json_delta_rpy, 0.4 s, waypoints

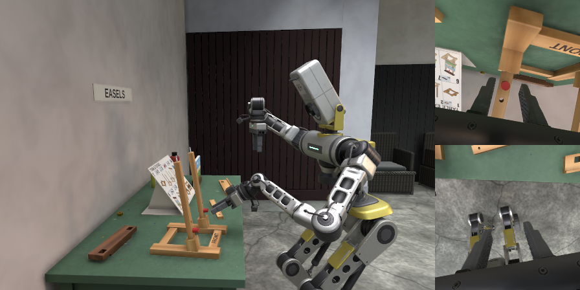R 310 -169 985, 0 0 -100, 0 -100 0, 50. L 554 35 783, 79 -28 -54, 33 94 0, 38. Base. Camera 750 1114 1198, -19 -97 -14, -98 19 -1

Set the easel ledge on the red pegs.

{"right": {"position": {"x": 0.5, "y": 0.1, "z": -0.1}, "rotation": {"roll": -0.1, "pitch": 0.1, "yaw": -0.1}}, "left": {"position": {"x": 2.8, "y": -3.7, "z": 30.0}, "rotation": {"roll": 1.0, "pitch": 7.8, "yaw": -2.0}, "grip": 0.71}, "base": {"forward": 0.1, "left": 0.0, "turn_left": 0.0}}
